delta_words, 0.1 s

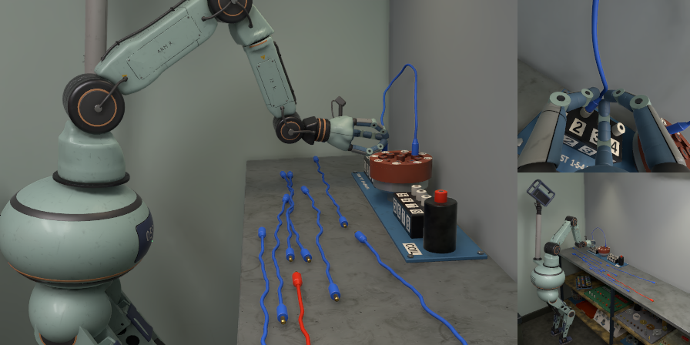R 306 315 1501, 97 20 12, 13 -6 -99, 7, tips 0 -16 146, 6 5 145, -8 6 143. Base. Camera 432, -1 25 97, 100 5 0

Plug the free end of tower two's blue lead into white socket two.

R left 5 up 1 near 1 tipaway 0 open 22t500493501i515507501m490505503
